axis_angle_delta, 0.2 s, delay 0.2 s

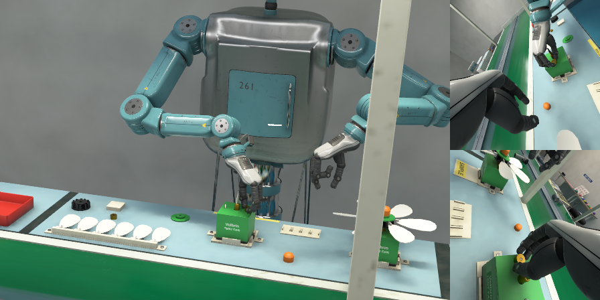R 372 28 99, -1 -1 -100, 69 73 -1, 15, tips 14 31 125, 24 61 125, 6 61 125. L 407 231 204, 1 0 -100, -47 88 0, 16, tips 15 -25 124, 16 -68 125, 7 -44 74. Base. Camera 2046 339 810, -93 -21 -31, -24 97 5

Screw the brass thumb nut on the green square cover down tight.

right position: 0.0 0.0 0.0; rotation: 0.00 -0.01 -1.00 50.7; gripper: 0.0; thumb: 0.2 1.8 -0.7; index: -0.1 -0.4 -0.2; middle: 0.0 -0.5 -0.3
left position: 0.0 0.0 0.0; gripper: 1.5; thumb: 0.0 0.0 0.0; index: 0.0 0.0 0.0; middle: 0.0 0.0 0.0
